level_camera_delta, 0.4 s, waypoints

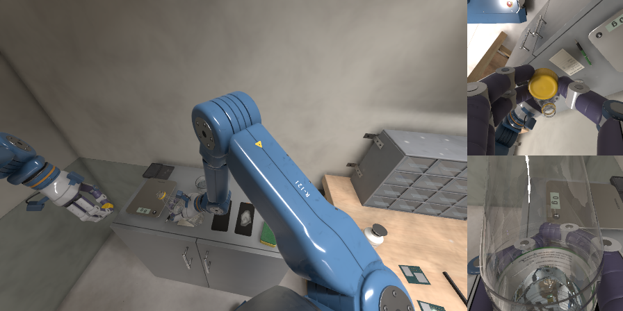R -232 599 378, -82 54 20, 15 -13 98, 0, tips 0 -3 140, 12 3 142, -12 3 142. L -366 443 284, 38 92 10, -49 11 87, 21, tips 0 19 145, 12 -19 146, -12 -19 146. Camera 743, 1 65 76, 100 -1 0

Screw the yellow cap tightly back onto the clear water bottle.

R439494453486468511500t500520488i500487493m500487493 L500499500500500500485t500469484i500526489m500527488
